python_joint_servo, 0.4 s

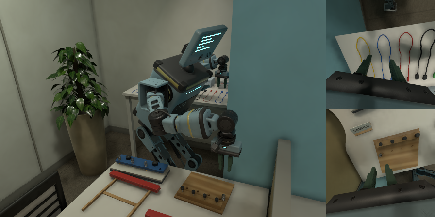R joints 119 51 -72 65 -98 103 94, 608 -455 928, 0 0 -100, -99 -16 0, 25. L joints 125 145 -75 139 -79 104 -102, 114 522 931, -1 1 -100, -99 13 1, 50. Torso joints 338. Base. Camera 957 -1256 1547, -59 71 -38, 78 62 -5
right.servo_j([2.079, 0.888, -1.260, 1.130, -1.716, 1.802, 1.633])
right.gripper.move(0.025)
left.servo_j([2.185, 2.524, -1.305, 2.432, -1.379, 1.808, -1.782])
left.gripper.move(0.050)
torso.move(0.338)
base.move(0.000, 0.000, 0.000)

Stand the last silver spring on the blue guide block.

right.servo_j([1.964, 0.895, -1.244, 1.144, -1.748, 1.707, 2.260])
